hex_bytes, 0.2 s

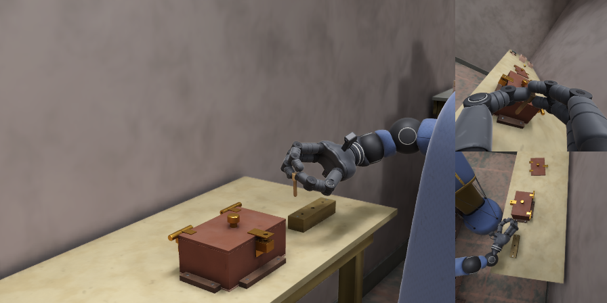R 139 396 1245, -78 4 -62, -55 -51 66, 0, tips 0 -13 158, 15 4 157, -15 12 161. Base. Camera 562, -1 26 96, 100 2 0

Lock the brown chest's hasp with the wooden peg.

8EB74AA1D82E8387B9FFF800800800800800800800800800800800800
